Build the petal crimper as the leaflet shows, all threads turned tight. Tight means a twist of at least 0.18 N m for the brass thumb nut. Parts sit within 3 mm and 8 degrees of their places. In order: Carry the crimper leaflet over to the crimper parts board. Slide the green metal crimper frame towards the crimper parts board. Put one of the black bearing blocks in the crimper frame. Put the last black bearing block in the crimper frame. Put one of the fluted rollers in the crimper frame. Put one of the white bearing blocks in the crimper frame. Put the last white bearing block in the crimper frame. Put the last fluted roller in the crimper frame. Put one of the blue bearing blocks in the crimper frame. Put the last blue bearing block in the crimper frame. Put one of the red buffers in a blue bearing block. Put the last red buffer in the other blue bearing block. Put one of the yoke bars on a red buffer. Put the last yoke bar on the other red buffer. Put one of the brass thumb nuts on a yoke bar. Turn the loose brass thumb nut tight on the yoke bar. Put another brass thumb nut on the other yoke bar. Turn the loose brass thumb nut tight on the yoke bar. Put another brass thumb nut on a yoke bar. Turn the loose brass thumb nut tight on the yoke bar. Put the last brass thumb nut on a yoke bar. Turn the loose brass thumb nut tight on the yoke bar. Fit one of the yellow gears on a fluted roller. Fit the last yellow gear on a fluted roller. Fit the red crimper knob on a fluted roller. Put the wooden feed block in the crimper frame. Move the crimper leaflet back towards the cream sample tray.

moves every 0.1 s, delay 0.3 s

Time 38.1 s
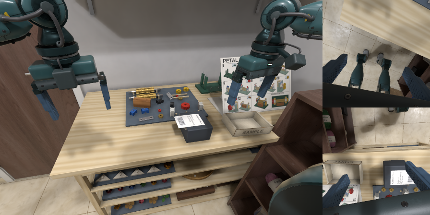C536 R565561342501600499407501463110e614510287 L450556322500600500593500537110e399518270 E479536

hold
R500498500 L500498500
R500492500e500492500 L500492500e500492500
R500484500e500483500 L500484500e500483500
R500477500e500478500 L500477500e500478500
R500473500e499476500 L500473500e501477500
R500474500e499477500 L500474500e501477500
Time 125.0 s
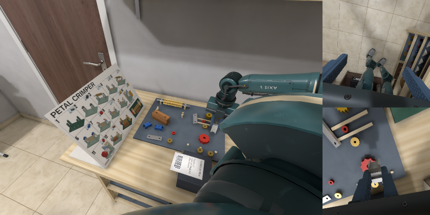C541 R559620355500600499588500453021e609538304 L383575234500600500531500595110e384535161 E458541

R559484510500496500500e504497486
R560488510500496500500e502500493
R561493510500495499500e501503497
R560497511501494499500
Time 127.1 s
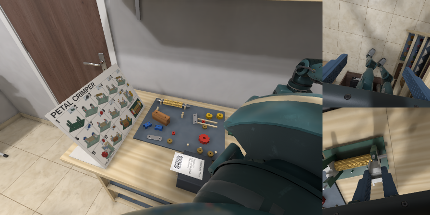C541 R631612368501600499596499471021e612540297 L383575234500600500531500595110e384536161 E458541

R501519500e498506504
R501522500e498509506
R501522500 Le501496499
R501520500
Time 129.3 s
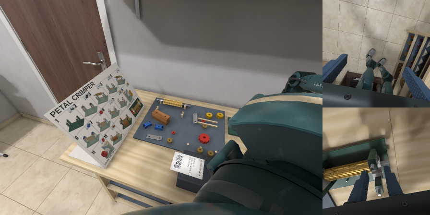C541 R630622368501600500595499469031e611543300 L383574234500600500531500595110e384534161 E458541

R446495525502524504500e494500515
R444499526502524504500e492500519
R444501526502523503500e489501522
R444502526502523503500e487502524
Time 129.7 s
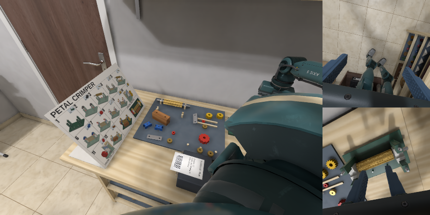C541 R614612375498600502586502449040e611540300 L383575234500600500531500595110e384534161 E458541

R445504526503523503500
R445507526503522502500
R446509526503522501500
R446510526504523501500
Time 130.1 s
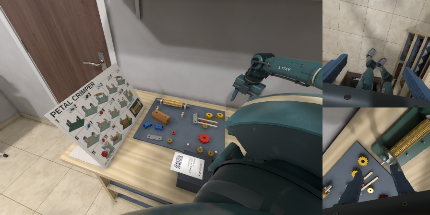C541 R590613386495600507563508423054e606540309 L383575234500600500531500595110e384534161 E458541

R447510525504523501500
R447510525504522501500
R446510526504523501500
R446511525503523501500
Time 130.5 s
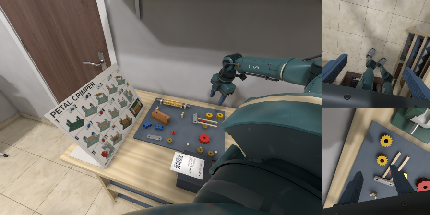C541 R566617397497599513535514407054e597541322 L383575234500600500531500595110e384534161 E458541

R447511525503522501500e453504531
R448510525504522501500
R451508524504522501500
R457511519503520501500
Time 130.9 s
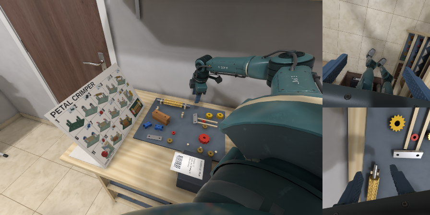C541 R543622408502598518502518402054e582543335 L383575234500600500531500595110e384534161 E458541

R471514513502513500500
R485515507502505500500
R495510503501501500500
hold
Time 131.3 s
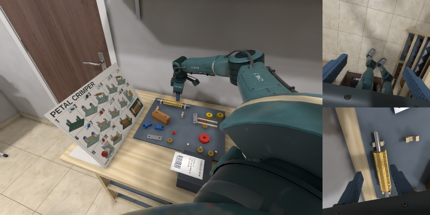C541 R525625417506597522475523406054e560546345 L383575234500600500531500595110e384534161 E458541

hold
hold
R502509500
R503518500
R502521500
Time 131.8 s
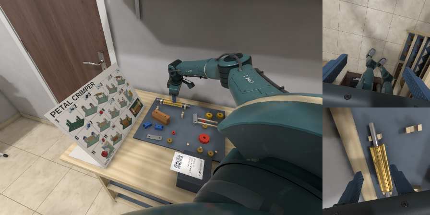C541 R521630419508597523471524407054e553549346 L383575234500600500531500595110e384534161 E458541

R500518500
R500517499
R500515499
R501510500
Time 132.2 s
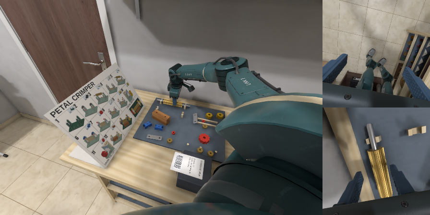C541 R521635419508597523471524407054e552552346 L383575234500600500531500595110e384534161 E458541

hold
hold
R499499500500500500460
R500499500500500500460
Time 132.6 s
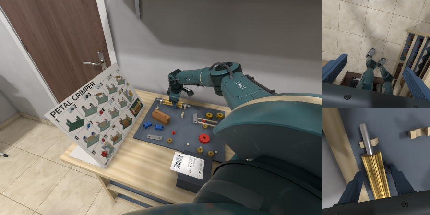C541 R522641418508597523471524407054e549556346 L383575234500600500531500595110e384534161 E458541

R500500500500500500460
hold
hold
hold
R500500500500500500460
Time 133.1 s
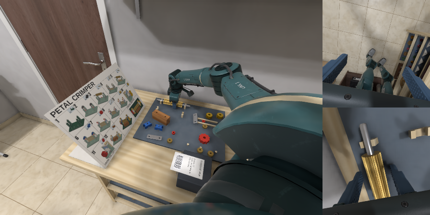C541 R522641418507597523471524407054e549556346 L383575234500600500531500595110e384534161 E458541

R500500500500500500463
hold
hold
hold
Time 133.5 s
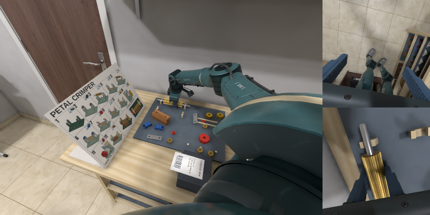C541 R522641418508597523471524407032e549556346 L383575234500600500531500595110e384534161 E458541

hold
R500486500
R504472498
R519463491499500501500
R537464482498500501500
R549470476497500502500
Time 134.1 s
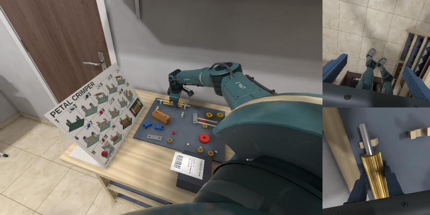C541 R522640418508597523471524407031e550555346 L383575234500600500531500595110e384534160 E458541

R554475473496500502500
R555478472496500501500
R555478473496500501500
R555478473496500501500
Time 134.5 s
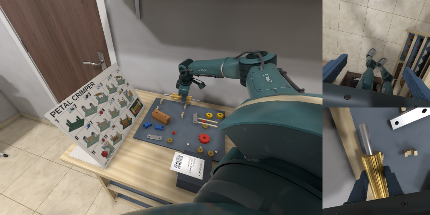C541 R535626412507598520471521407031e570545342 L383575234500600500531500595110e384534161 E458541

R556478472496500502500
R555479472496500502500
R556482472496500501500
R556486472496500501500e526501465 Le500499500
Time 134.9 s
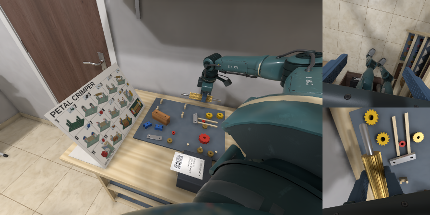C541 R559617400505599514471515406031e590542329 L383575234500600500531500595110e384534161 E458541

R557489472496500501500e522502466
R557492471496500501500e519502468 Le499503501
R557493471496500501500
R554493473496500502500
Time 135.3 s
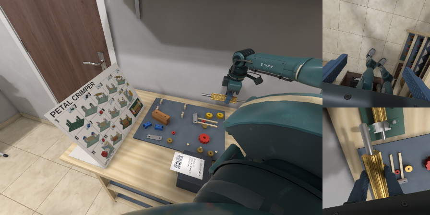C541 R583610388503600508471509405031e604540313 L383575234500600500531500595110e384534161 E458541

R548495476496500501500
R535501483
R520506490499500500500
R508505495e501503496
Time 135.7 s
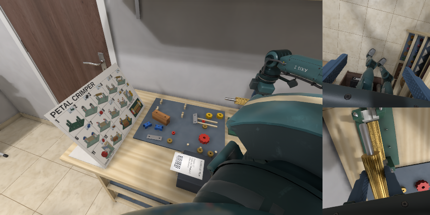C541 R607607376501600502471502404031e610541301 L383575234500600500531500595110e384535161 E458541

R502501499e500504499
hold
hold
R500508500500500501500
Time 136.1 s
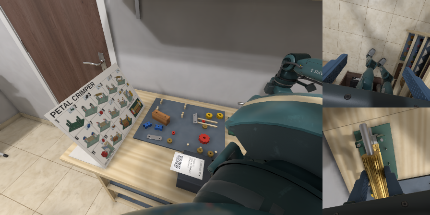C541 R617609371501600499471500404031e612541297 L383575234500600500531500595110e384535161 E458541

R500517501500501502500
R500521501
R500521501501500501500
R499520500
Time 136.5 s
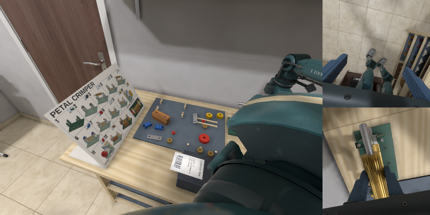C541 R618611371501600499471499404031e612541298 L383575234500600500531500595110e384535161 E458541

R499517500
R500509500
hold
R500498499
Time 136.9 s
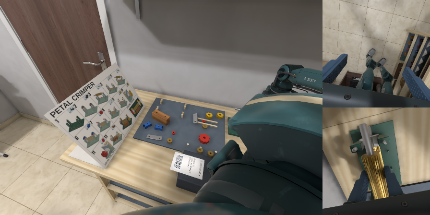C541 R618621371499600500470499405031e610542300 L383575234500600500531500595110e384535161 E458541

hold
hold
hold
R500502499
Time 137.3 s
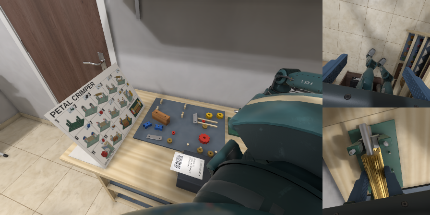C541 R618623371499600500470499404031e610543301 L383575234500600500531500595110e384535161 E458541

R500507499501500499500e500503501
R499510500e500505500
R499510500
R500509499
R500506500
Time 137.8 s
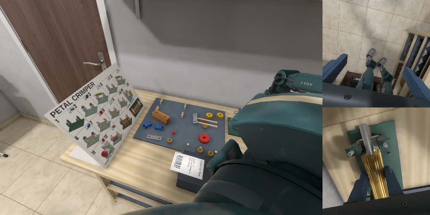C541 R618625371500600500470500404031e610544301 L383575234500600500531500595110e384535161 E458541

hold
hold
hold
R500501500500500500510
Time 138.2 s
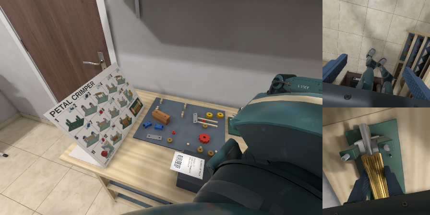C541 R618629371500600500470500404031e610544302 L383574234500600500531500595110e384534161 E458541

hold
hold
hold
R500500500
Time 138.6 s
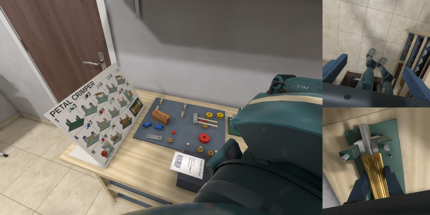C541 R618629371500600501470501404032e610544302 L383574234500600500531500595110e384535161 E458541

hold
hold
R500487500
R497474500500499500475
R484467500500497500500
